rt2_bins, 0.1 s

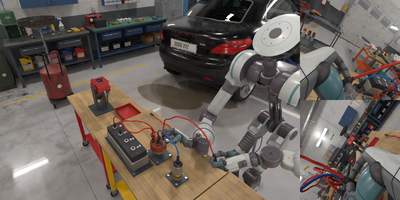R 742 -121 156, 99 -15 1, -15 -99 1, 0, tips 26 43 132, 28 70 134, 9 56 79. L 616 196 243, 32 -85 -42, -94 -35 1, 2, tips 24 -42 132, 27 -74 134, 9 -56 78. Base. Camera 1141 715 1009, -31 -79 -52, -92 39 -4

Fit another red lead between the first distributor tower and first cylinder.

0 129 128 124 128 128 128 255 128 128 128 128 128 128 128 128 128 128 128 128 128 128 128 255 128 128 128 128 128 128 128 128 128 128 128 128
